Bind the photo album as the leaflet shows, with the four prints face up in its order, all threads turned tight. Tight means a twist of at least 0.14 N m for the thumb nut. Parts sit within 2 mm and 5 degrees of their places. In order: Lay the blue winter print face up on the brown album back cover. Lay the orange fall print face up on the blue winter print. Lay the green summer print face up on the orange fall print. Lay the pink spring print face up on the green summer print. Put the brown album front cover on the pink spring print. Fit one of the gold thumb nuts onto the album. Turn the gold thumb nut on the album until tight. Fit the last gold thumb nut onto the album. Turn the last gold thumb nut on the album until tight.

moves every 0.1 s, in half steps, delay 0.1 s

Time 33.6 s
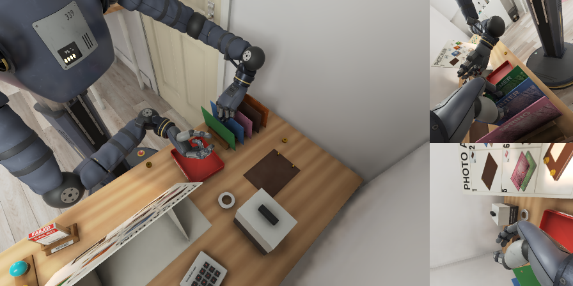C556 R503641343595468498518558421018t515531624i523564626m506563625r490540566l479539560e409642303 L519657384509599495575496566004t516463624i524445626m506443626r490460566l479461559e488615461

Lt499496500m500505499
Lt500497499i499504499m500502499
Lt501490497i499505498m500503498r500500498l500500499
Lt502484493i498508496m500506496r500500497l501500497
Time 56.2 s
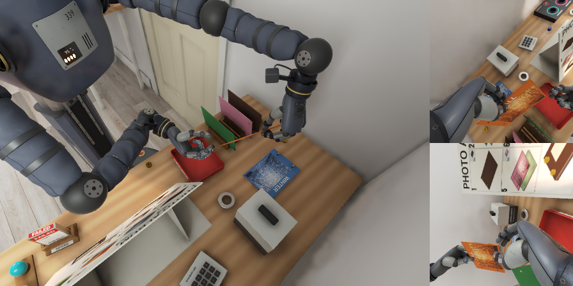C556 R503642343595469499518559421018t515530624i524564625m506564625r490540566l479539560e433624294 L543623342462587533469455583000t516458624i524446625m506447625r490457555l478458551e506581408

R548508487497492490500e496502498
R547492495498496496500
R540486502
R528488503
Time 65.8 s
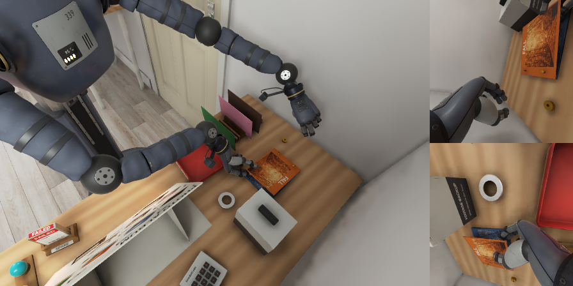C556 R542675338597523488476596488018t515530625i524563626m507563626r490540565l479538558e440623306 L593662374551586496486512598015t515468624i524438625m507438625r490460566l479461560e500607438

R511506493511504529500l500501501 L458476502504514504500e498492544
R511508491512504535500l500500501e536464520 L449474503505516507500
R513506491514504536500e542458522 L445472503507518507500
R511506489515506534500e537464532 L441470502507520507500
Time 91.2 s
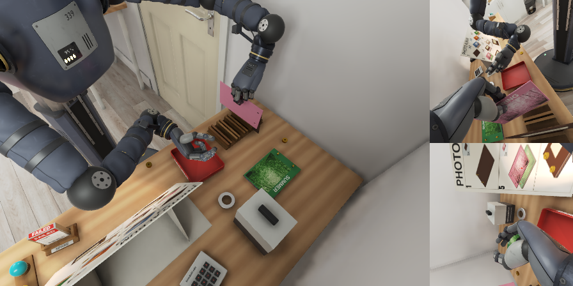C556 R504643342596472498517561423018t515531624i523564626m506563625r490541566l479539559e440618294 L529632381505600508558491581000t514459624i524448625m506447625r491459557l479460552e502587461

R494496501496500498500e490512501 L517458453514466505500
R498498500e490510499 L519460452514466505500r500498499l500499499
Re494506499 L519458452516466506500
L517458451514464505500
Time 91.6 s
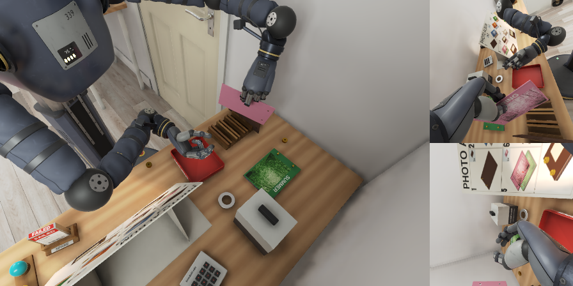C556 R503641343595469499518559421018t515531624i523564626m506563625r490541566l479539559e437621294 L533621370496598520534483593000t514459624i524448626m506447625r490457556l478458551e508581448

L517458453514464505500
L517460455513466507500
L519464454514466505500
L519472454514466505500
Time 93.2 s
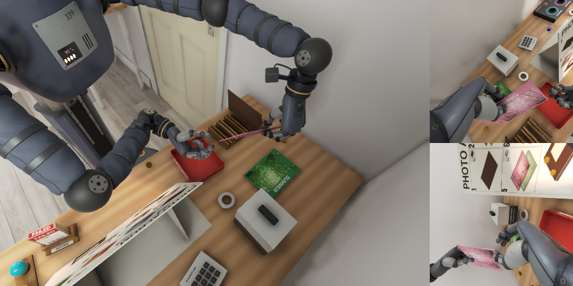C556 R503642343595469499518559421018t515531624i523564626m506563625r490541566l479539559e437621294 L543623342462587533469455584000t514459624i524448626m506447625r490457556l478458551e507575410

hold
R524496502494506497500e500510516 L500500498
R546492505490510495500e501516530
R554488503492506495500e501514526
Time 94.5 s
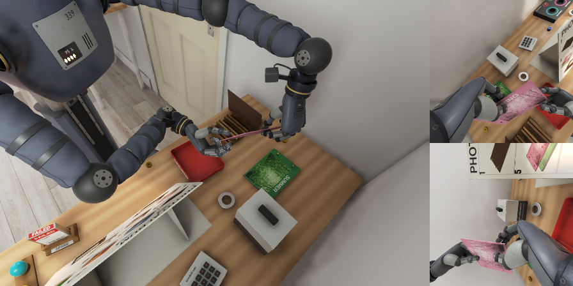C556 R517638343594466496516554418018t515531624i523564626m506563625r490541566l479539559e438623300 L543623342463587533469455584000t514459624i524448626m506447625r490457556l478458551e507575410

Rt500504500i500494500m500495500
Rt500504500i500496500m500495500
Rt500504500i500496500m500495500
Rt500504500i500495500m500495500
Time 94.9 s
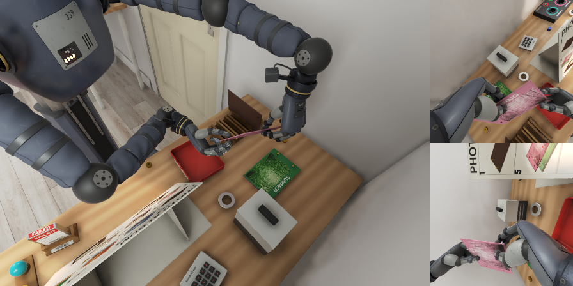C556 R517638343594466496516554418007t515535624i523557626m506558625r490541566l479539559e438623300 L543623342463587533469455584000t514459624i524448626m506447625r490457556l478458551e507575410

Rt500504500i500495500m500495500
Rt500504500i500496500m500496500
Rt500504499i500498499m500498499
Rt501515494i498493497m499494496r500500498l500500498
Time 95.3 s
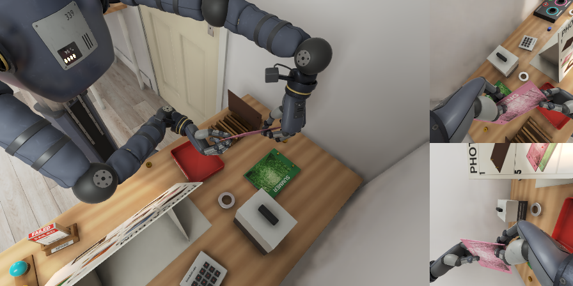C556 R516638343594466496516554418000t515538625i524552626m507552626r490541566l479539559e438623300 L543623342462587533469455584000t514459624i523448626m506447625r490457556l478458551e507575410

Rt503524489i497489495m499490494r500500497
Rt503526487i497487494m499488493l500500497
Rt503526488i497486494m499487493r500500497
Rt503525488r500500497l501500498
Rl501501498
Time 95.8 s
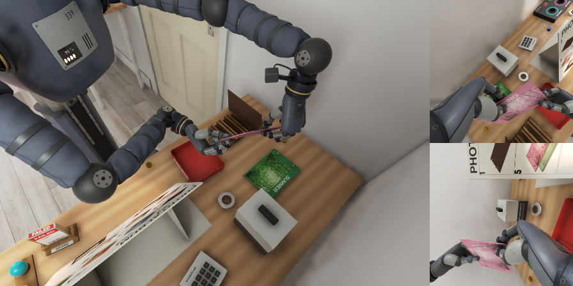C556 R517638343594466496516554418000t516540624i525551625m509552625r490540563l479540556e438623300 L543623342462587533469455584000t514459624i523448625m506447625r490457556l478458551e507575410

Rr500500497l500501498
hold
Rr500500498l501498500
hold
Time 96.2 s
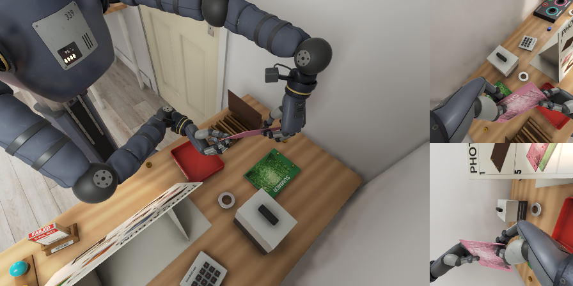C556 R517638343594466496516555418000t516540624i526551625m509552625r491540559l479540554e438623300 L543623342462587533469455584000t514459624i523448625m506446625r490457556l478458551e507575410

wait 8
Lt501492497i499504498m500504498
Lt499500500i500501500m500501500
Lt500502500i500498500m500499500
Lt500502500i500497500m500497500
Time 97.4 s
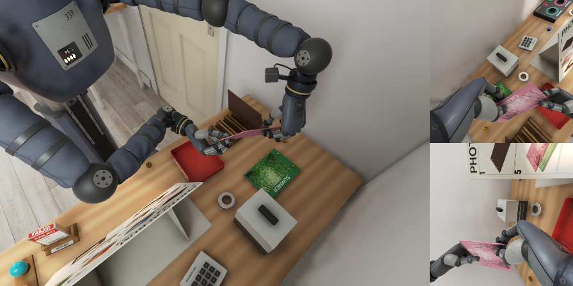C556 R517638343594466496516555418000t516540624i526551625m509552625r491540559l480538554e438623300 L543623342462587533469455584000t514461624i524447626m506446625r490457556l478458551e507575410

Lt500503500i500496500m500496500
Lt501506500i500492500m500493500r500501502l500501501
Lm500495500r500504504l501503503
Lr500501505l500501504
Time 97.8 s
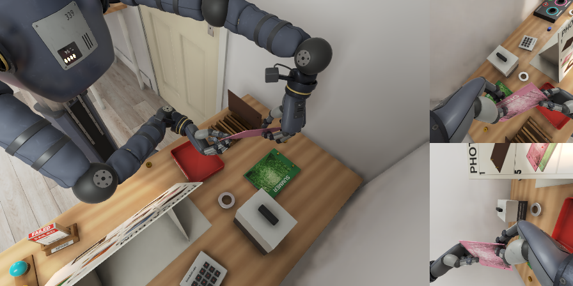C556 R516638343594466496516554418000t516540624i526551625m509552625r491540559l480538554e438623300 L543623342462587533469455584012t514466624i523440625m506439625r490458557l478459552e507575410

Lr500501503l501502504
Lr500499505l501501506
L505488494
L514466483l500500503
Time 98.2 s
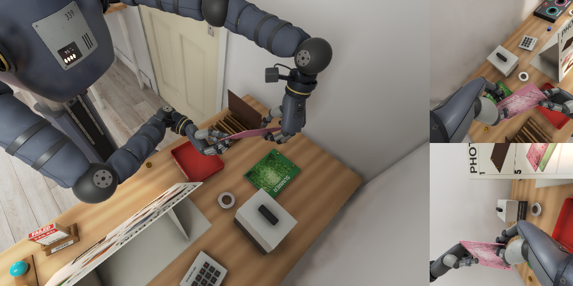C556 R517638343594466496516554418000t516540624i526551625m509552625r491540559l480538554e438623300 L544623342462587533469455584014t515468624i523438625m506439625r490459563l479461558e507574409

L528450485498502496500r500500502
L540450500495506485500
R504504498504500502500 L550464519490508477500r500501501
R512512499511500507500 L554488540489510471500r500501501e519496566
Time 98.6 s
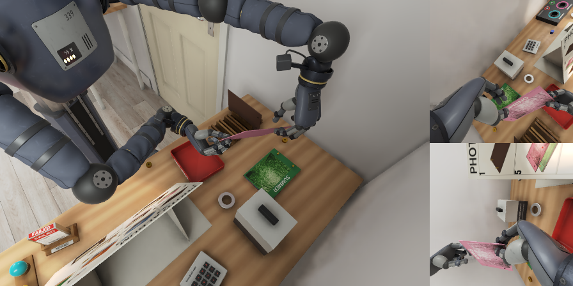C556 R517638343594467496516556418000t516540624i526551625m509552625r491540559l480538554e438623300 L552613341472591531468461586014t515468624i523438625m506439625r490459565l478461559e507568406

R518520498519500510500 L555522550487512469500e522516585
R524526496525500515500 L553552550487512469500e515532588
R527532491528500517500 L552570545487510469500
R529532491530500517500 L550576543487510469500
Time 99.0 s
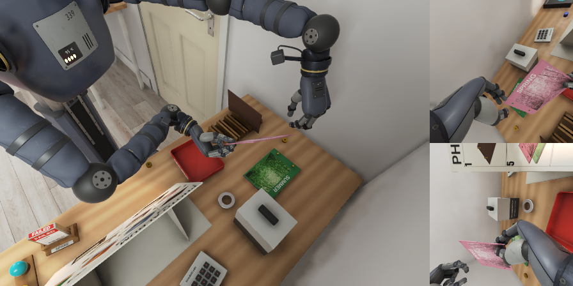C556 R522644342597478491509570429000t516540624i526551625m509552625r491540559l480538554e437624300 L565622352497597523468477592014t515468624i523438625m506439625r490460566l479461559e510574423

R527532491530500517500 L550578545487510469500
R529530493528498517500 L549578547487512469500
R529530491528498517500 L551578547487512469500
R529530491530500517500 L551578547487510469500
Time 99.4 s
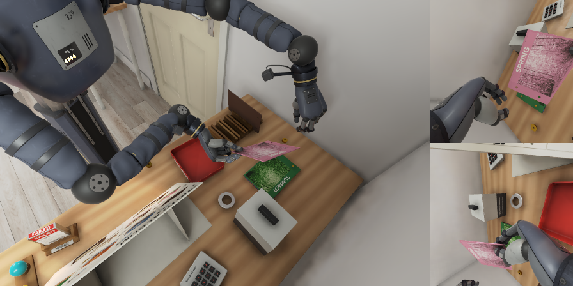C556 R528651340599491488501583444000t516540624i526550625m509552625r491540559l480538554e437624300 L575637360519597515472491596014t515468624i523438625m506439625r490460566l479461559e509582434

R529530489530500517500 L549580547487510467500
R529532491528500517500 L550580545485512468500
R529532491528500517500 L546572541487510471500
R529530491530498517500 L539556534490508477500
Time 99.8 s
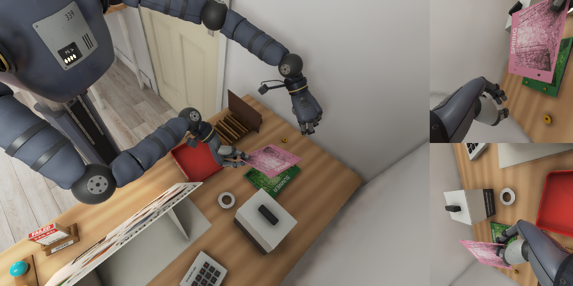C556 R534658338599507487489593464000t516540624i526550625m509552625r491540559l480538554e437624299 L587654370541591503479507598014t515468624i523438625m506439625r490460566l479461559e505595441

R525528490527498515500 L526540523494506483500
R519526490521500512500 L515524514497504490500
R513524495513500507500 L507512507499502494500
R504520498 L504504502
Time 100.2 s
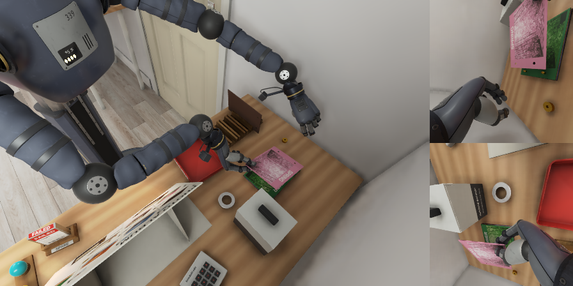C556 R540666336598519490479596482000t516540624i526550625m509552625r491540559l480538554e439623300 L593662374551586497484513598014t515468624i523438625m506439625r490460566l479461559e502603440

R500514500 L500502502500500498500
R500506500
R500502500 L500500500
R498502500502500500500 L500500500
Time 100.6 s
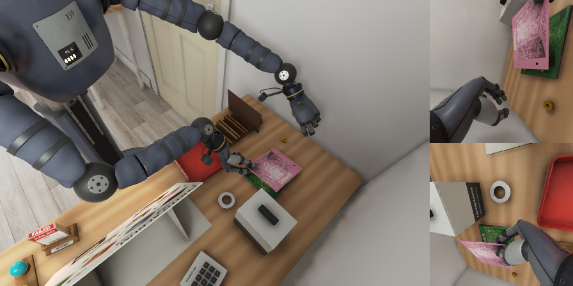C556 R540668336598519490479596482000t516540624i526550625m509552625r491540559l480538554e438623300 L593662374552585497484513598014t515468624i523438625m506439625r490460566l479461559e502603440

hold
R500498498500500500500
R500498500
hold
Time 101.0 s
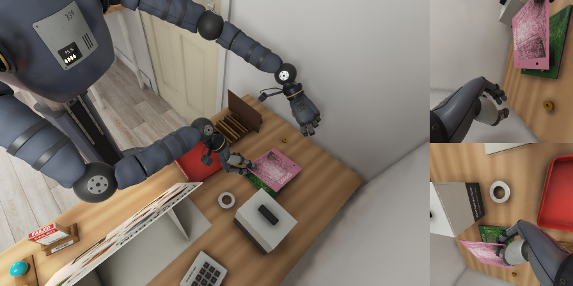C556 R540668336598520490479596483000t516540624i526550625m509552625r491540559l480538554e438623300 L593662374552585497484513598014t515468624i523438625m506439625r490460566l479461559e502603440

hold
hold
R498500502
hold
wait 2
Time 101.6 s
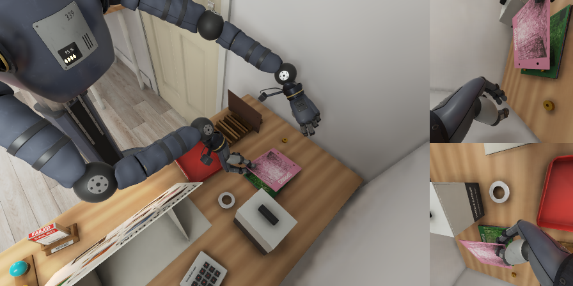C556 R539668336598520490479596483000t516540624i526550625m509552625r491540559l480538554e438623300 L593662374552585497484513598014t515468624i523438625m506439625r490460566l479461559e502603440

R504508504506500499500
R507518509510500499500
R507522511512500499500
R507520509510500499500
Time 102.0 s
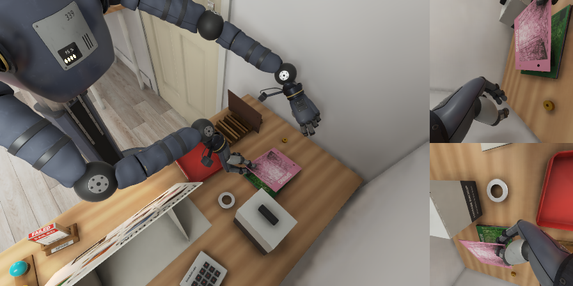C556 R540670337598520491479597486000t516540624i526550625m509552625r491540559l480538554e438624301 L593662374552585497484513598014t515468624i523438625m506439625r490460566l479461559e502603440

R503518506506500499500
R500516502
R498512500500500502500
R500508500
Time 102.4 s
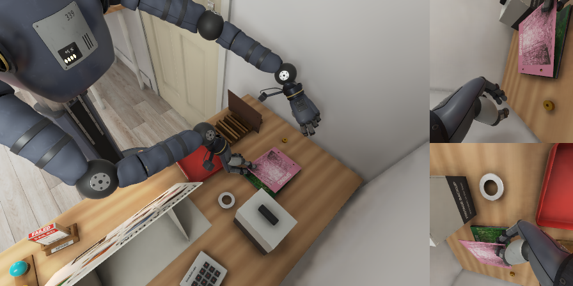C556 R541674339598520492480598491000t516540624i526550625m509552625r491540559l480538554e438625303 L593662374552585497484513598014t515468624i523438625m506439625r490460566l479461559e502603441

R500504500498500502500
hold
hold
hold
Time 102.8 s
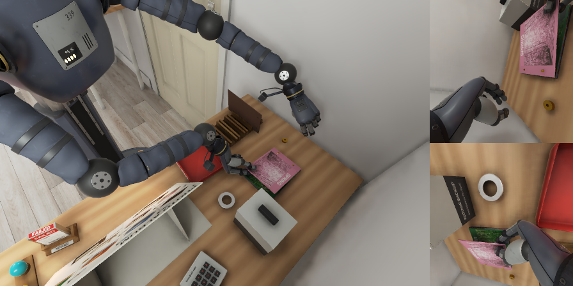C556 R541675339597521492479597490000t516540624i526550625m509552625r491540559l480538554e438625304 L593662374552585497484513598014t515468624i523438625m506439625r490460566l479461559e502603441

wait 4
R500498498
hold
R502500500
hold
R500500502
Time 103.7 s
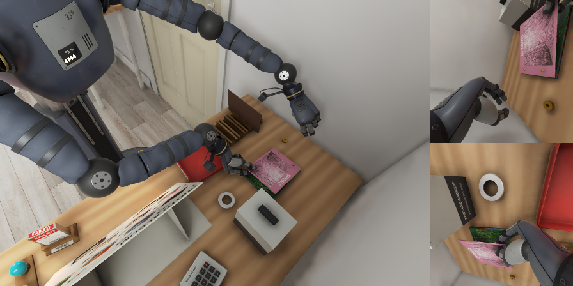C556 R542675339597521492479597490000t516540624i526550625m509552625r491540559l480538554e438625304 L593662374552585497484513598014t515468624i523438625m506439625r490460566l479461559e502603440

R496498502
hold
R498500498
hold
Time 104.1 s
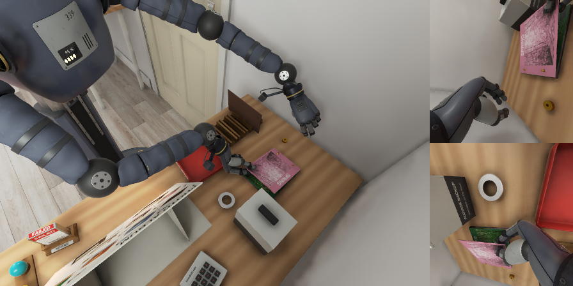C556 R541675339597521492479597490000t516540624i526550625m509552625r491540559l480538554e438625304 L593662374552585497484513598014t515468624i523438625m506439625r490460566l479461559e502603440

hold
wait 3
Rt501513495i497494498m498493497l500499500
Rt501500500i500499500m500499500l500500501
Rt500499500i500501500m500501500l500501500
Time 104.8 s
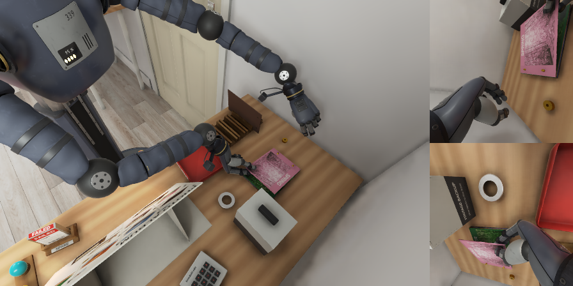C556 R541675338597521492478597490000t516539624i525551625m509552625r491540559l479538554e438625304 L593662374552585497484513598014t515468624i523438625m506439625r490460566l479461559e502603440

Rt500498500i501503500m500503500l500501500
R500500500t500497499i501506500m500504499
Rt499493500i500510500m501510500r500500502l500500501
Rt499493500i500509500m499509500r500500503l500500502
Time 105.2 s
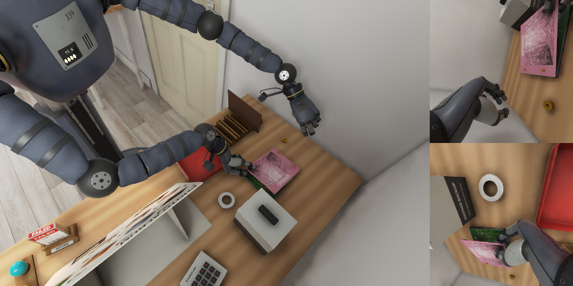C556 R541675338597521492479597490004t516536624i527555625m509556625r491540559l479539554e438625304 L593662374552585497484513598014t515468624i523438625m506439625r490460566l479461559e502603440

Ri499506500r500500504
Ri498503500m498502500r499500504l500500502
Rm498500500l500500502
R500500498502500504500 L492494503502504502500e503490510
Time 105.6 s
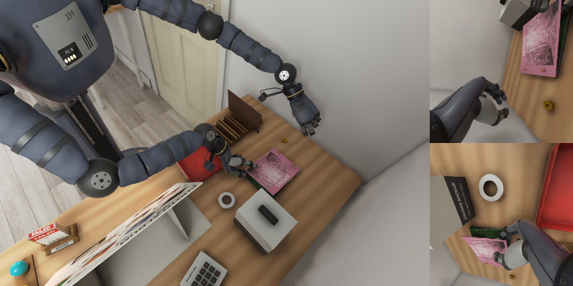C556 R541675338597521492479597490018t515530624i525563625m508564625r490540563l479539557e438625304 L593662374552585497484513598014t515468624i523438625m506439625r490460566l479461559e502603440

R504500498505502513500i499500500r500500502l500500502 L477486510504512504500e501486530
R506502497506502521500 L462476518505520507500e499486546
R509504495507502529500 L449472525507524509500e499484554
R511504493509504533500 L445466529507528511500
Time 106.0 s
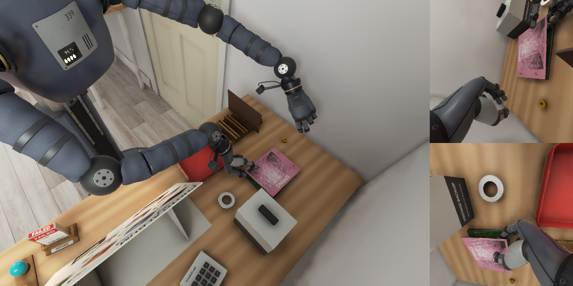C556 R542676338594532492468594494018t515530624i524563625m506563625r490540566l478539559e440623305 L587659377549587495494509599014t515468624i523438625m506439625r490460566l479461559e502601446

R511504491511504533500 L441466526507530513500
R511506491511504533500e542458524 L441466526509532513500
R511506491511504533500m500502501e547448531 L441466526509532513500
R505504486507502527500e536456522 L441468526509530513500
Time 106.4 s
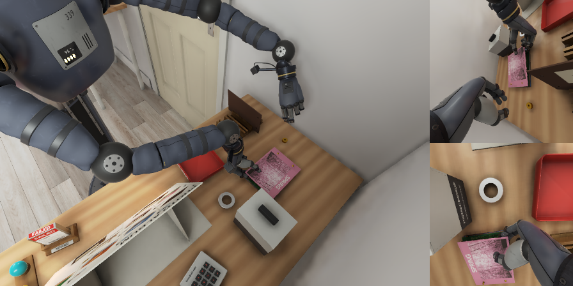C556 R544678336583555492445584502017t515530624i524563625m506561624r490540566l478539559e448615309 L574652383540591490516504599014t515468624i523438625m506439625r490460566l479461559e501597457

R492504477504502517500m500504501e515474493 L443472526509530513500
R479506470503502508500m500504501e497490466 L441476526509532511500
R471510469502500504500m500505501e487500454 L441478524509532511500
R467506472 L441482524509530513500
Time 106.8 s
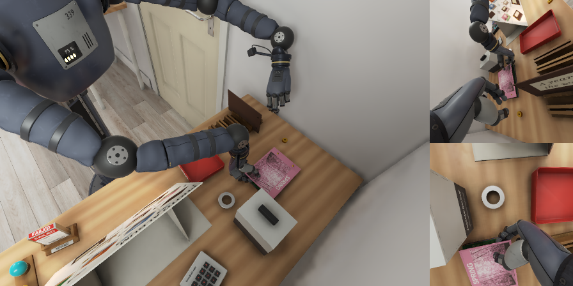C556 R542679332576564493436577506017t515530624i524563625m506560624r490540566l478539559e453609309 L561646389530595488538499593014t515468624i523438625m506439625r490460566l479461559e499593465

R464496476m501507502 L441484524509530513500
R467474485498500498500m501502501 L441486526509530513500
R469450493494498495500m500498500 L441488526509530513500
R468438501489496489500 L443490526509530513500
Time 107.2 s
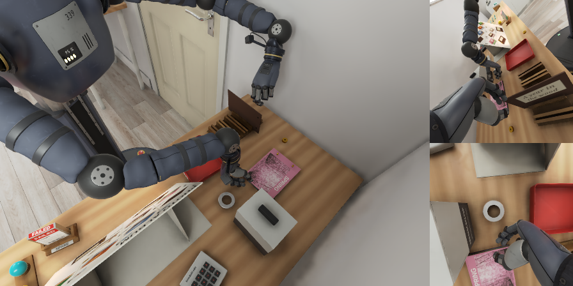C556 R534675327577564493436577505020t515530624i524563625m507566626r490540566l478539559e448610298 L548643394519598489558498582014t515468624i523438625m506439625r490460566l479461559e498591469

R469436509482496482500 L447492523509528511500e499490508
R475444513478496482500 L454496519507524509500e499490508
R481456512482496484500 L464500516505518509500e499492506
R487470509487498489500 L477506510503512506500e498502502
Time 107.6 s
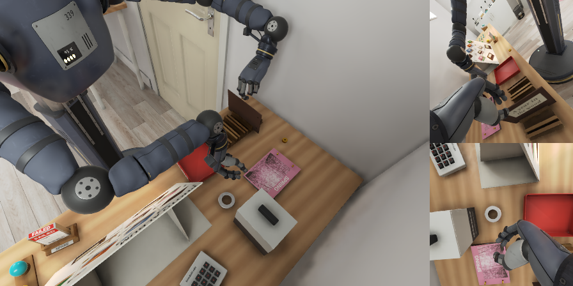C556 R528662329584553488446584492019t515530624i524563625m506564626r490540566l478539559e445607289 L536642399510599492573498569014t515468624i523438625m506439625r490460566l479461559e497589471

R491482505493498493500 L490512503e500504498
R496490502496498496500 L496512500
R498496500 L500508500
hold
